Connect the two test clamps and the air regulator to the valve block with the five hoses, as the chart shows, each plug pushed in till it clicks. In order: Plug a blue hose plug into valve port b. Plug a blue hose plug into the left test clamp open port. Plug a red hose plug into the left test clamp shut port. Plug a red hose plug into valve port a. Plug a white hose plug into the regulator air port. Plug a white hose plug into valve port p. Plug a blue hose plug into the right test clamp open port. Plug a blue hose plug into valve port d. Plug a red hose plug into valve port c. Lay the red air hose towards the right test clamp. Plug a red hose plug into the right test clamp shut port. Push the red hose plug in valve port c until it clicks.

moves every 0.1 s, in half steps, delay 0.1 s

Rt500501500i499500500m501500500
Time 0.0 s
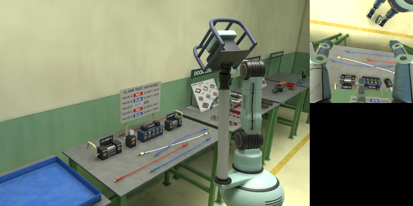C519 R617653664500600500409500460142t500418647i571541647m429541647e624566581

R515500506500506500500t500512500i490494500m510494500
R540500516500516500500
R557500524500522500500t500510499i491495499m509495499
R565500527500522500500t500507499i491495499m509495499
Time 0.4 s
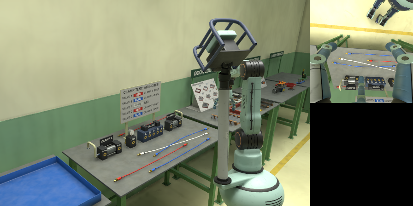C519 R624652668500600500405500469124t500430647i560535647m440535647e624566584

R550500521500516500500t500506500i490495500m510495500
R523500509t500505500i490494500m510494500
Rt500506500i489494500m511494500
Rt500507500i490494500m510494500
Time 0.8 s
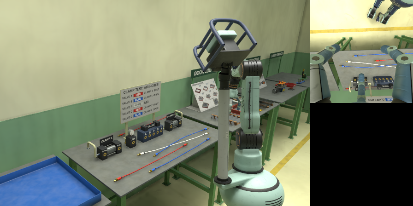C519 R631652670499600500403499476101t500437647i549528647m451528647e624566587

Rt500508500i490494500m510494500
Rt500508500i490494500m510494500
Rt500509500i490494500m510494500
Rt500509500i490494500m510494500
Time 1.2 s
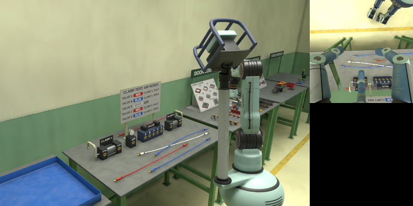C519 R631653670500600500403500476076t500448646i537521647m463521647e624566587

Rt500510500i490494500m510494500
Rt500512500i490494500m510494500
Rt500512500i490494500m510494500 B505501508
Rt500512500i496497500m504497500 B515504522
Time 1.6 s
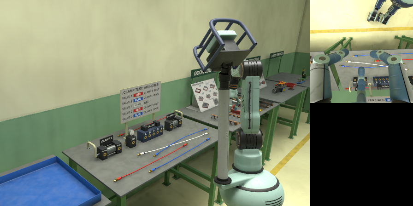C519 R630652670500600500403500475049t500461647i525515647m475515647e623566587

Rt500512500i496498500m504498500 B526508538
Rt500506500 B535511552
Rt500505498i489494496m511494496 B541514561
Rt500503500i499499500m501499500 B543515565
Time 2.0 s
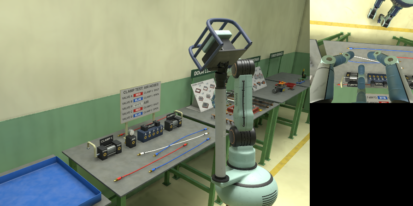C519 R606653681500600500408500461034t500472646i520512646m480512646e612566598

Rt500507498i492495497m508495497 B544515566
Rt500501501i504502502m496502502 B541513562
Rt500503499i496498498m504498498 B534511552
Rt500499502i505503502m495503502 B526508540
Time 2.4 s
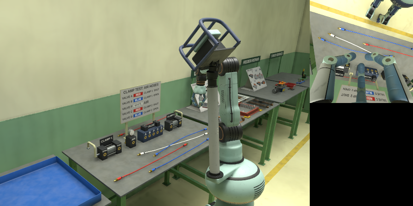C519 R573653690500600500417500444027t500476646i517510645m483510645e595566608

Rt500500501 B515505523
hold
hold
hold
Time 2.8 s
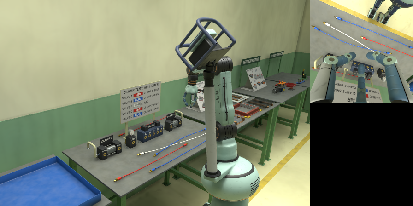C519 R566653690500600500419500441032t500476647i521512647m479512647e592566610

hold
hold
hold
hold
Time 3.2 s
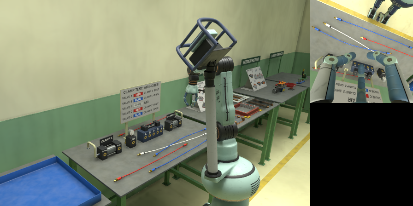C519 R567653690500600500419500441032t500476647i521512647m479512647e592566610

R510514516500516500500
R518528531500534500500
R521532537500538500500
R523530536500538500500
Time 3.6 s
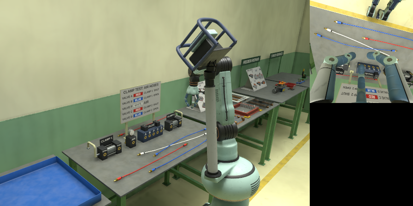C519 R570657695500600499409500458032t500476647i521512647m479512647e590567615

R524530534500538500500
R521530535502538500500
R521532537502540500500
R521532535500538500500
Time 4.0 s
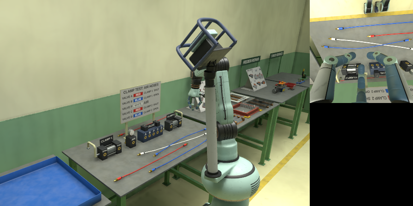C519 R575664703499600500401499488032t500476647i521512647m479512647e589570624

R522530533500538498500
R521530535502538498500
R523532536502538500500
R524532534500538500500
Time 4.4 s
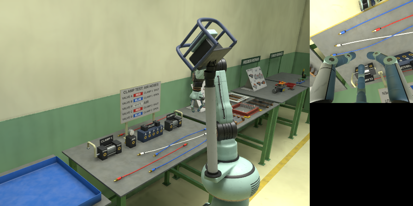C519 R580671711500600500401500517032t500476647i521512647m479512647e589573632

R522532533500538500500
R520532533500538500500
R521532535502540500500
R521530535502538500500
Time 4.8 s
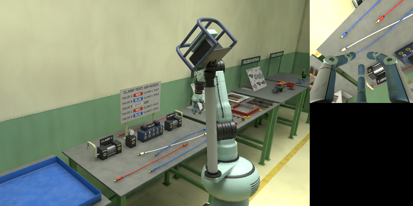C519 R584678719500600500411500545032t500476647i521512647m479512647e589577641

R522530533500538500500
R520530533500538500500
R520532533502538498500
R522532533502538498500
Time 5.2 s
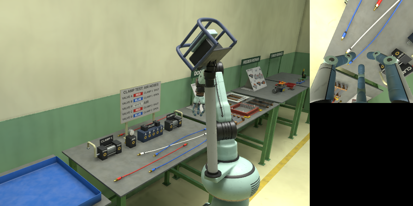C519 R589685726500600500428500569032t500476647i521512647m479512647e590581649

R522530533500538500500
R520532533500538500500
R520532533500538500500
R520530533502538500500
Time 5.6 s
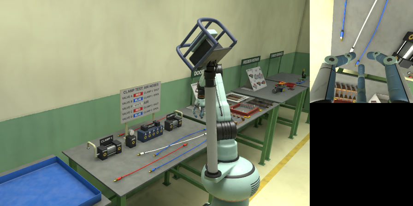C519 R593692734500600499452501588032t500476647i521512647m479512647e592587658

R520530533502538500500
R519532535500538500500
R521532535500538500500
R522532533502538500500
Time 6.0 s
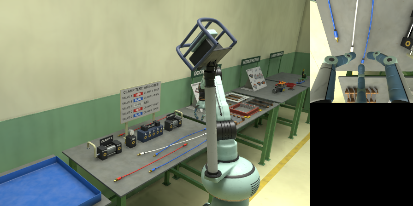C519 R598699741500600499479501598032t500476647i521512647m479512647e594594666

R520532533502538500500
R519530535500538500500
R519530535500538500500
R520532533502538498500
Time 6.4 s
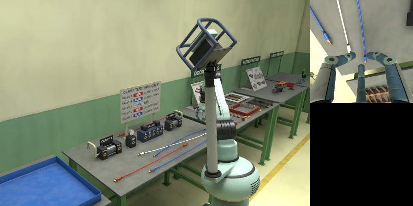C519 R602706749500600499509501600032t500476647i521512647m479512647e597602673

R520532533502540498500
R519532535502540500500
R519532537502538500500
R518530533500534500500
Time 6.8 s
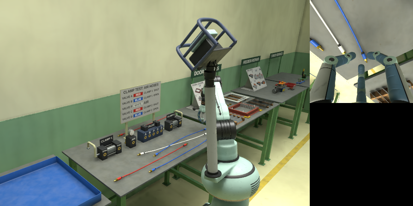C519 R606713757500600500538500592032t500476647i521512647m479512647e599612679

R509518519500522500500
R503506506
hold
hold
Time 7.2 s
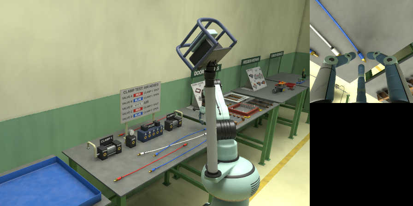C519 R608716759500600500547500588032t500476647i521512647m479512647e600615681

R504518486
R506540475500498500500
R506552475
R504554484500498500500
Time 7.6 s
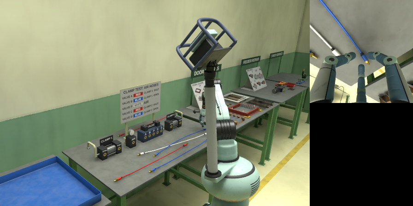C519 R609723755500600500546500589032t500476647i521512647m479512647e600615681

R503548492
R500534498
R500518498
hold
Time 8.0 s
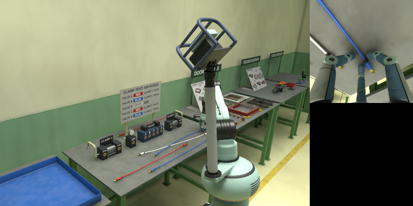C519 R609730754500600500546500589032t500476647i521512647m479512647e600618683

hold
R500498500500498500500
R502494500
R502494500
Rt500505500i495497500m505497500
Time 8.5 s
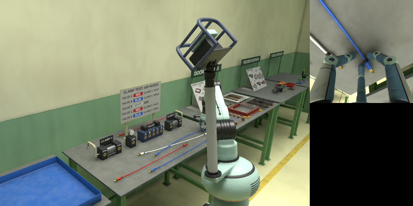C519 R609729754500600500545500589033t500476647i521512647m479512647e601618683

R500502500
R500504500t500505500i495497500m505497500
R500504500t500505500i495497500m505497500
Rt500505500i495497500m505497500
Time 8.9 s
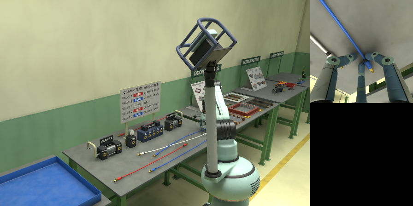C519 R609730754500600500545500589022t500481647i516509647m484509647e601618683

R500502500t500505500i495497500m505497500
Rt500505500i499499500m501499500
R500504500t500505500m501500499
R500506500t500505500
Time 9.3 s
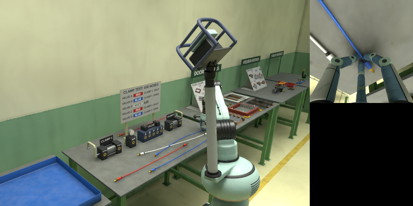C519 R609730754500600500545500589013t500487647i514507648m486507648e601618683

Rt500505499
Rt500506500
R500506500t500506500
Rt500506500
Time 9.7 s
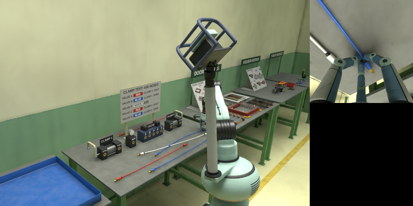C519 R609730754500600500545500589011t500492647i514508647m486508647e601618683

Rt500507499i499499499
Rt500506497i492495496m507496497
Rt500515491i481488489m518490490
R502502500500498500500t500522485i471481480m527485481
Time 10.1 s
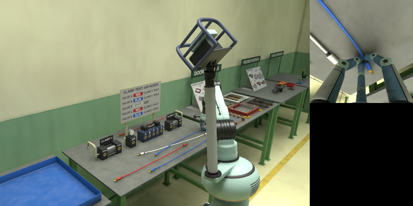C519 R609730754500600500545500589006t500496647i513510647m488506646e601618683

R500486498500494500500t500523484i470481478m525486481
R499470494500490500500t500520486i474483481m521489485
R488460468500478500500t500515491i482487489m514493492
R476458440500468498500t500511493i486490492m509496495
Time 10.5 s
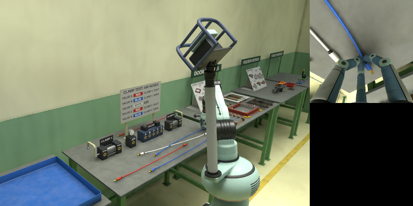C519 R609726753500600500539500592001t500497647i511509646m493503644e600613680

R465462418502462498500t500512493i485489491m510495494
R460468408500462498500t500515491i482487488m514494491
R461472406498464500500t500516490i480486487m515493490
R458474407500462500500t500519488i477485484m518491488
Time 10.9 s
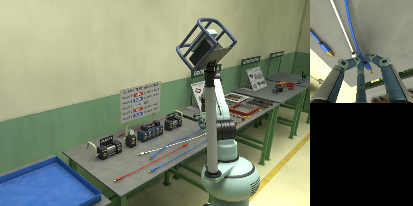C519 R602718734501600502512498599002t500496647i511508647m492503644e594596667

R448478410500462500500t500521486i475484482m520490485
R437482415498462500500t500523484i473482479m523489483
R428488423498462500500i472482478m523488482
R418492432500464500500
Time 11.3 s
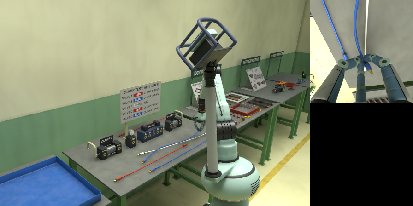C519 R589713715501600503482497598001t500496647i511508646m493503644e588585654

R411494441500464500500t500521486i475483481m520490485
R406498451500462500500t500522485i473482480m522489484
R403504460500462500500t500523483i472482478m523489482
R400506466500464500500
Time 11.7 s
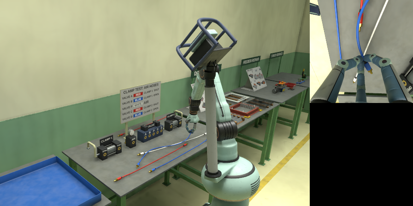C519 R569713702501600504455497589001t500496647i511508646m493502644e579582646

R397506470500464502500
R397508472500462502500
R397508474500462502500
R395508473500462502500t500521486i475483482m520490486
